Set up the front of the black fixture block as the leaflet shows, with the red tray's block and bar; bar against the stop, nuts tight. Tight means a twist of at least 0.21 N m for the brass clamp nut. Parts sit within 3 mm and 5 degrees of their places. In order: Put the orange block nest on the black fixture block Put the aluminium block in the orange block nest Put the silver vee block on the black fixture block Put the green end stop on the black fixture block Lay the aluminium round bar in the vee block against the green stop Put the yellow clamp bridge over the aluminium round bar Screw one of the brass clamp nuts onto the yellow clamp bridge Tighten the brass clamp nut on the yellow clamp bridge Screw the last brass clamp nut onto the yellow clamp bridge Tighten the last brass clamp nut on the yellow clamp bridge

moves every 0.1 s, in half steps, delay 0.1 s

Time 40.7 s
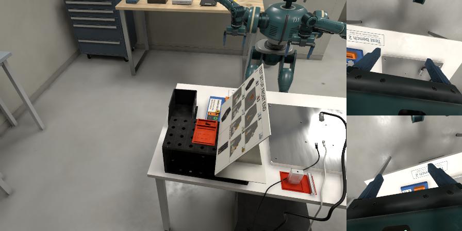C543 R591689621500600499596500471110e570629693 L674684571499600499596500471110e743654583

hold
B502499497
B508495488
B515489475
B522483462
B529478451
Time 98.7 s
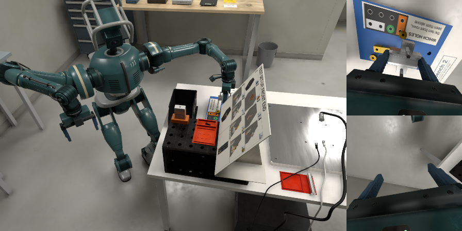C543 R393689432501600499585500552110e324629464 L558714520501600500523500597070e539672592

L430422454e510480458
L432424452e509474452
L433426450e507470444
L435426446e504464439
L436426443
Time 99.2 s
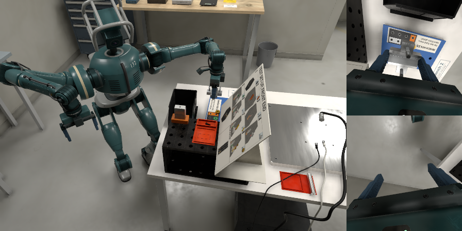C543 R393689432501600499585500552110e324629465 L542695508500600500523500597070e541665578

L436428441e495454430
L438430439500498500500e487440429
L439432435e476422435
L440436430e464412439
L440438429e457422434
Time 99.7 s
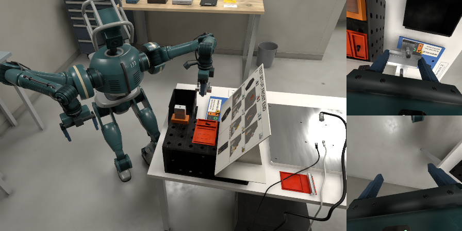C543 R393689432501600499585500552110e324629465 L525677491500600501522499597070e536647560

L441444424e452434429
L442452418e445442424
L444456414498498500500e442456418
L447468409e440474412
L448482405
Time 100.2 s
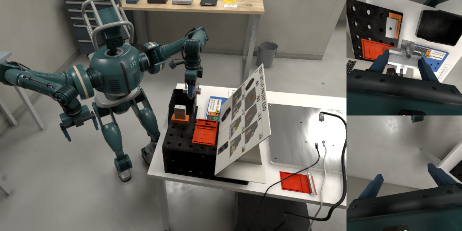C543 R393689432501600499585500552110e324629465 L510664468499600500521500598070e521633537

L452500402500500498500
L456516402
L465540406498500498500
L474560415
L482578428
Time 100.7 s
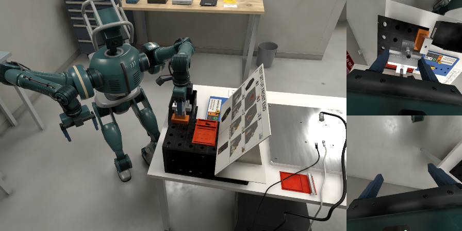C543 R393689432501600499585500552110e324629465 L499673440500600501521500598070e503638514

L489588441
L496584460
L498576474
L502558488
L501540496
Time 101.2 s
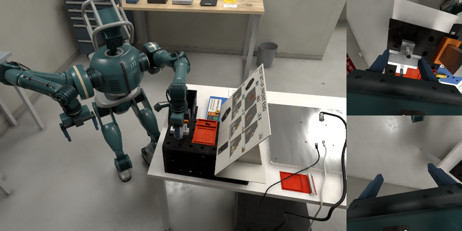C543 R393689432501600499585500552110e324629465 L498692432500600500521500598070e500649506

L502520498
L500508500500498500500
hold
hold
hold
L500500500
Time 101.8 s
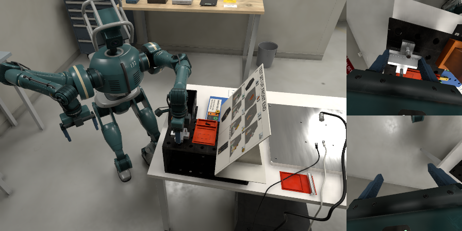C543 R393689432501600499585500552110e324629465 L498695432500600500520500598070e501650506

L502504500
L502508500
L502508500
L502508500
L502508500
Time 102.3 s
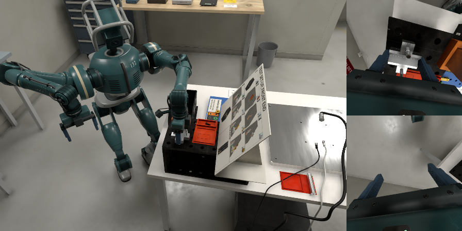C543 R393689432501600499585500552110e324629465 L498697432500600500520500598070e502651506

L500510500
L500510500
L500510500
L500508500
L500508500
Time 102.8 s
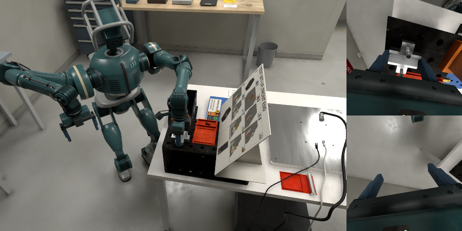C543 R393689432501600499585500552110e324629465 L498700432500600500520500598070e502652506

L500508500
L500508500
L500508500
hold
hold
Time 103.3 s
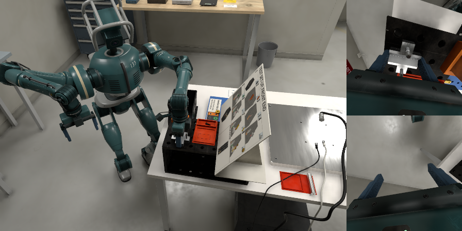C543 R393689432501600499585500552110e324629465 L498701432500600500520500598070e503653506

L500500500
hold
hold
hold
L500498500
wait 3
L500500500500500500514
L500500500500500500508
hold
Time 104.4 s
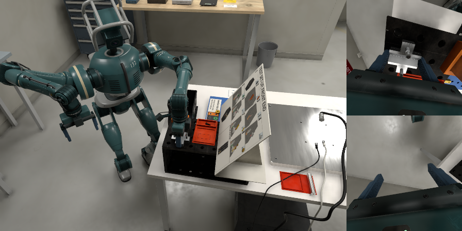C543 R393689432501600499585500552110e324629465 L498701432500600500520500598078e503653506

hold
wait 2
L500488500
L500474500
L500452502
L505436505
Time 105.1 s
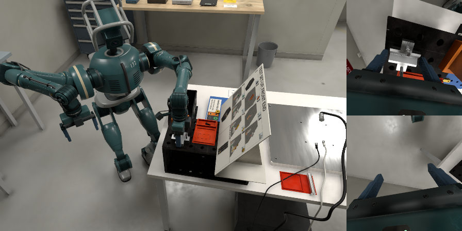C543 R393689432501600499585500552110e324629465 L498696432500600500520500598078e501651506

L510420513
L516414522
L525422541
L531438558500500500491
L540460575
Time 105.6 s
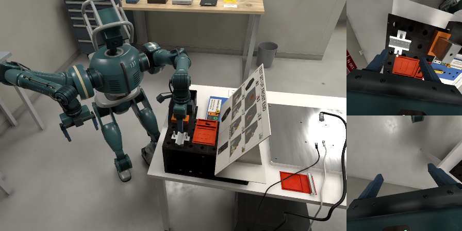C543 R393689432501600499585500552110e324629465 L502677439500600500520500598077e505641512

L544480586500500502491
L545498594
L546514596502498500495e574498594
L545524594e565506593
L545532594502500502496e559516592
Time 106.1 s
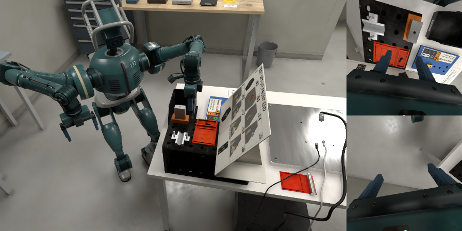C543 R393689432501600499585500552110e324629465 L515675465501600499520500598058e525639537

L547538592
L546544588502500502496
L548548586
L550550583502500500496
L553552579
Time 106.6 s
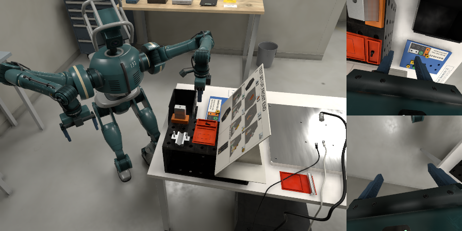C543 R393689432501600499585500552110e324629465 L528687489500600500520500598046e537648562

L553554577500500500495
L556558572e512542577
L559560566e505536570
L564560559
L569562552
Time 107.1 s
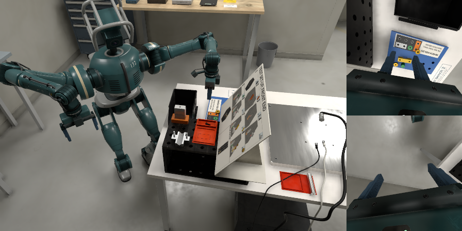C543 R393689432501600499585500552110e324629465 L543703508500600499520500598041e540660582

L577564538
L581564526
L584562505
L585560487
L580556465
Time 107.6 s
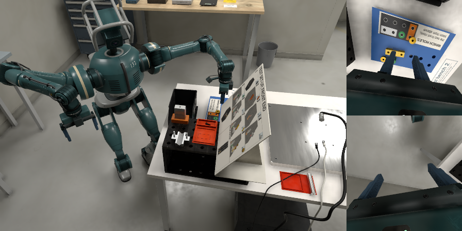C543 R393689432501600499585500552110e324629465 L563718514500600500520500598041e541666583

L571554452
L553552453e506502426
L536550460
L520542473
L508532485
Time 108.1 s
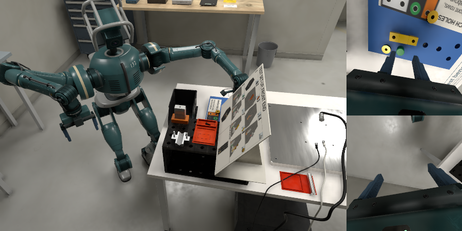C543 R393689432501600499585500552110e324629465 L578733504500600501520500598041e542668567

L501518494
L499508496
hold
hold
hold
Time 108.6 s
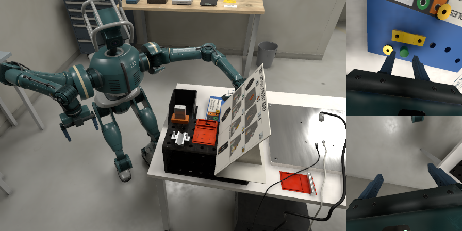C543 R393689432501600499585500552110e324629465 L579736502500600500520500598041e542669566

L500510500500500500493
L500522500500500500491
L500528500
L500528498
L498524498
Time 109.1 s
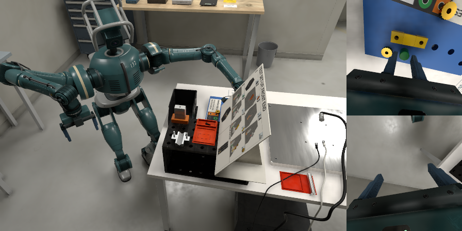C543 R393689432501600499585500552110e324629465 L579742502500600500520500598032e542671565

L500518500
hold
hold
L500500500500500500477
hold
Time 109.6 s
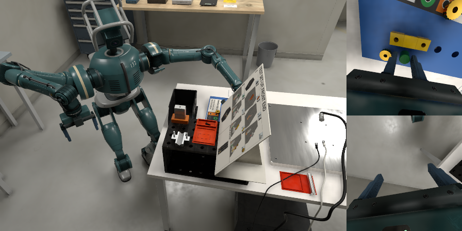C543 R393689432501600499585500552110e324629465 L579744502500600500520500598027e542672565

hold
hold
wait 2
L500490500
L498480500
L500470500
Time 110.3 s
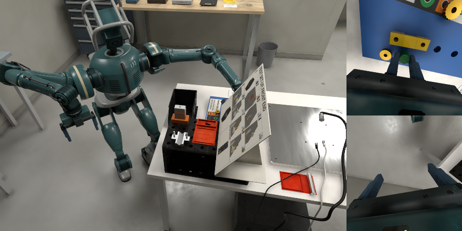C543 R393689432501600499585500552110e324629465 L578742502500600500520500598024e542671566

L500462500
L497456505500498500500
L491450509500494500500
L479446522500484500500
L467444532500474500500
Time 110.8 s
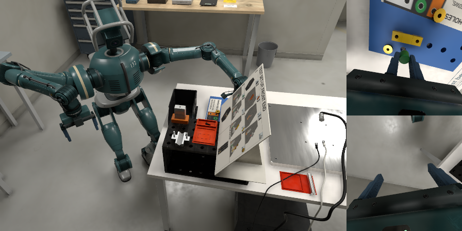C543 R393689432501600499585500552110e324629465 L575729506500600500512500599024e542667571

L451444534500466500500
L438442532502464502500e494484550
L428438521502464502500e492480540
L422432506500462502500
L421428490500464502500
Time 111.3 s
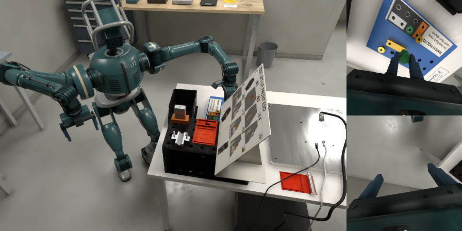C543 R393689432501600499585500552110e324629465 L557712511500600500478500597024e540663583

L425426475500468502500
L429426463500468500500
L432426456502470500500
L435428450500472500500
L438428443500472500500
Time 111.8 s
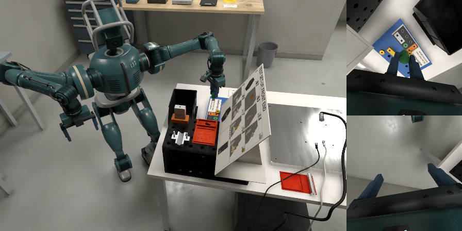C543 R393689432501600499585500552110e324629465 L541694501501600500454500589024e539654574

L442430440500470502500e482446436
L443432436500472500500
L445436434500472500500
L446438430500470500500
L448442427498470500500
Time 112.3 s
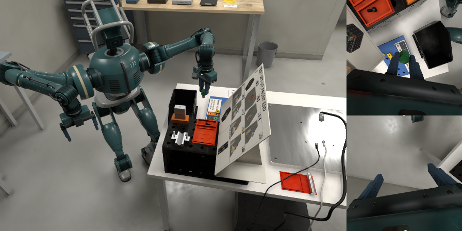C543 R393689432501600499585500552110e324629465 L526676483500600501431499573024e533641554

L446446426498470498500
L445454422500468498500e443462422
L444462418500466498500e437468421
L450480425498466498500e442482430
L455502434498468500500e452494441
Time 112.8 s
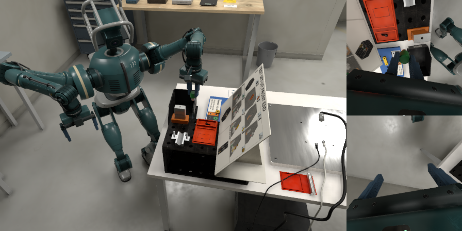C543 R393689432501600499585500552110e324629465 L510665461500600500411500546024e518632533

L461526445498468500500
L466546455500470500500
L474570466500474500500
L480584477498478500500
L488584488498484500500
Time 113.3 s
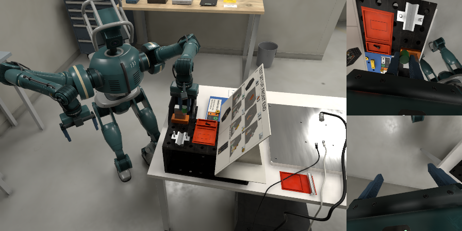C543 R393689432501600499585500552110e324629465 L503679451500600500403500524024e514636523

L495572495500492500500
L498554498
L498536500
L500520502
L500508502
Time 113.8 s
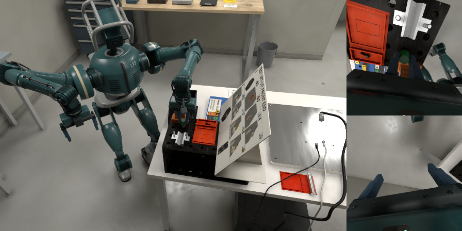C543 R393689432501600499585500552110e324629465 L502693450500600500402500520024e517641523

hold
hold
hold
L500504498
L500508498
L500510500
